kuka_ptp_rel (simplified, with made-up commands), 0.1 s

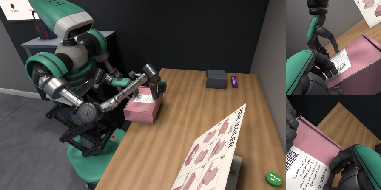R joints 66 13 -36 81 71 -95 -45, 549 -5 88, 0 -2 -100, -3 100 -2, 31, tips 15 24 124, 21 70 125, 4 69 125, -12 71 122, -27 73 109. L joints 29 12 -65 133 -41 -100 55, 412 -23 76, 49 1 -87, -87 -7 -49, 33, tips 15 -24 124, 21 -71 125, 4 -72 125, -13 -71 122, -27 -74 109. Torso joints 181. Base. Camera 792 -768 649, -32 76 -57, 94 32 -9

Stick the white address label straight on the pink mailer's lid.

R: GRIP(31.9)
L: PTP_REL {A1 0.03, A2 -0.18, A3 -0.31, A4 1.04, A5 0.00, A6 -0.98, A7 -1.21}
L: GRIP(36.0)
